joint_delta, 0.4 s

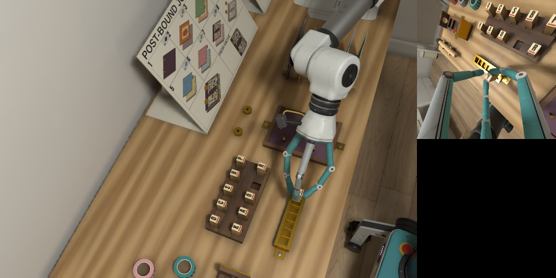R joints 101 34 -102 109 -73 46 -26, 440 132 82, -6 60 -80, 3 -80 -60, 18, tips 0 -14 198, 13 6 199, -16 8 199. Torso joints 256. Camera 374 518 966, 31 -41 -86, -87 -48 -8

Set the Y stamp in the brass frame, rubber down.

R484497491496482488501485t500499500i495499499m505499499
